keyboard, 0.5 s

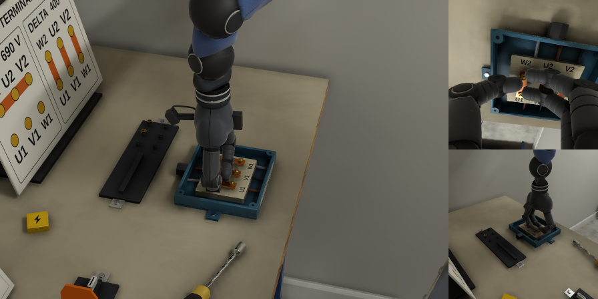R 2 886 1074, 5 100 -1, 15 0 99, 0, tips 0 -12 159, 15 12 161, -15 9 159. Base. Camera 1718, 1 60 80, 100 -2 0

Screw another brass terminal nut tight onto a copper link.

> a4 s5 e50 x1 thumb 0 11 -7 index 0 -10 -5 middle 0 -9 -5
